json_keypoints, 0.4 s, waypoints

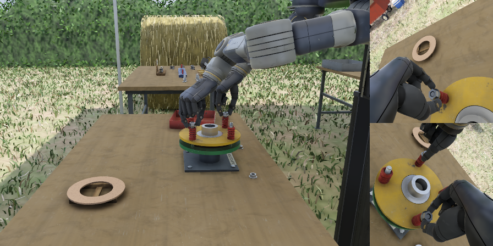R 386 -59 156, 0 0 -100, 93 36 0, 7, tips 16 31 124, 15 62 126, 7 44 73, -10 40 65, -21 39 59. L 504 60 154, 0 0 -100, -92 -40 0, 11, tips 15 -29 124, 16 -65 126, 6 -45 63, -10 -43 56, -22 -41 51. Base. Camera 551 992 424, -2 -96 -28, -100 3 -1
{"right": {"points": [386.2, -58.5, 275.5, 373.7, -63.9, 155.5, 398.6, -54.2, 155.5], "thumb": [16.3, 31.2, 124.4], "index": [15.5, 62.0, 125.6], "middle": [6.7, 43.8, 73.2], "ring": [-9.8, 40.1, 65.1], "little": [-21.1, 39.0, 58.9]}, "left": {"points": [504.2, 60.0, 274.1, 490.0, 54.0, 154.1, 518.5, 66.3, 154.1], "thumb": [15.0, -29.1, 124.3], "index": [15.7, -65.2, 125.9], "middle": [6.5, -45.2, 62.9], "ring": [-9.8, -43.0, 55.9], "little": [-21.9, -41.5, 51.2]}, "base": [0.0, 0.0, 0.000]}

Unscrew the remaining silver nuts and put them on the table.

{"right": {"points": [383.9, -58.5, 274.4, 378.4, -67.9, 154.4, 388.7, -50.8, 154.3], "thumb": [15.3, 40.2, 122.4], "index": [16.5, 53.0, 123.6], "middle": [6.7, 43.7, 70.6], "ring": [-9.8, 40.2, 62.1], "little": [-21.3, 40.0, 55.9]}, "left": {"points": [503.7, 61.1, 274.8, 486.1, 65.9, 154.9, 520.0, 55.6, 154.8], "thumb": [14.9, -25.6, 124.3], "index": [14.7, -68.2, 124.9], "middle": [6.5, -44.2, 69.9], "ring": [-9.8, -41.6, 60.5], "little": [-21.1, -39.5, 57.5]}, "base": [0.0, 0.2, 0.000]}
